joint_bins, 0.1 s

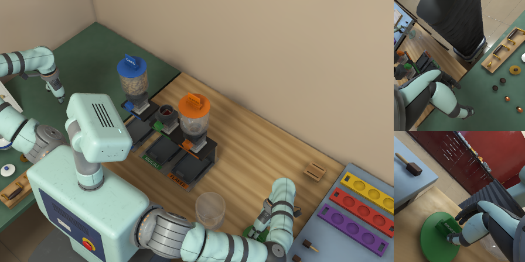R joints 38 60 -45 81 145 -139 -90, 362 -377 56, -7 2 -100, -97 22 7, 32, tips 13 17 105, 18 62 105, 3 61 105. L joints 53 128 -62 121 139 -76 -66, 291 498 287, 7 54 -84, 4 84 55, 31, tips 13 -9 104, 12 -69 105, 5 -37 62. Torso joints 241. Base. Camera -247 -555 1478, 48 35 -80, 58 -81 -1

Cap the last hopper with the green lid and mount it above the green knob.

128 128 128 128 128 128 128 106 128 128 128 128 128 128 128 128 128 128 128 128 128 128 128 128 99 128 128 128 128 128 128 128 128 128 128 128 128 128
